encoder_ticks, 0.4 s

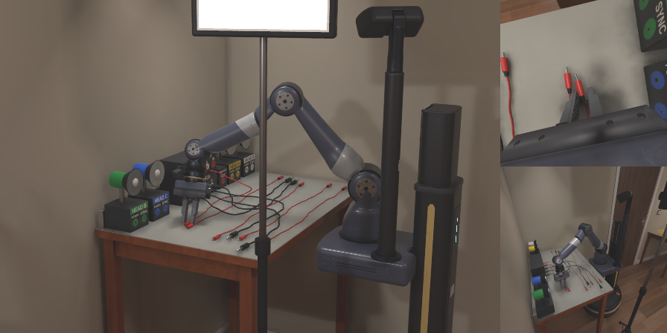R joints -18 49 68 25 62 -91, 565 251 815, -5 37 -93, 99 13 0, 19. Torso joints 382. Base. Camera -654 2156 1563, 45 -86 -25, -89 -46 0
1842,2603,2819,2329,2749,1011,19,382,0,0,2048

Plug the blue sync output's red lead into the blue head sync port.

1840,2605,2817,2329,2746,1020,0,382,0,0,2048
